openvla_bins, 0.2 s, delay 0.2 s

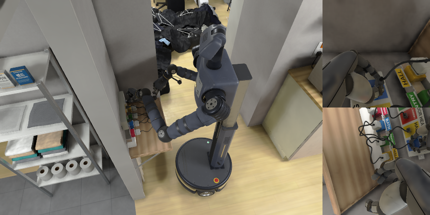R -21 -124 1675, -20 39 90, -69 59 -42, 42, tips 15 18 124, 24 76 126, 6 75 125, -10 40 66, -21 39 60. L -228 -56 1565, -60 57 56, 21 79 -58, 5, tips 14 -33 124, 16 -60 125, 7 -45 62, -11 -43 56, -22 -42 51. Base. Camera 1385, -6 -63 -78

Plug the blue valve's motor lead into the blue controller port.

128 128 128 128 128 128 112 128 128 128 128 128 128 128 128 128 128 128 128 128 128 128 126 128 127 127 130 131 0 128 128 128 128 128 128 128 128 128 128 128 128 128 128 128 128 128 128
